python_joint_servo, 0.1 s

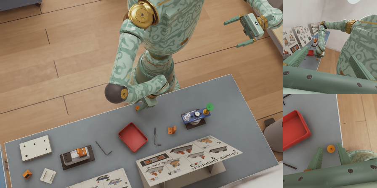R joints 68 60 -124 125 81 -104 42, 198 -373 934, -16 -47 -87, -95 32 1, 38. L joints 39 40 -32 114 -71 84 -78, 326 65 1299, -37 -93 -7, -93 36 9, 110. Torso joints 495. Base. Camera 530 -770 2288, -25 31 -92, 69 72 5
right.servo_j([1.180, 1.055, -2.156, 2.176, 1.415, -1.821, 0.739])
right.gripper.move(0.038)
left.servo_j([0.683, 0.691, -0.564, 1.988, -1.245, 1.462, -1.354])
left.gripper.move(0.110)
torso.move(0.495)
base.move(0.000, 0.000, 0.000)

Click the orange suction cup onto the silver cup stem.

right.servo_j([1.170, 1.047, -2.158, 2.164, 1.406, -1.817, 0.739])
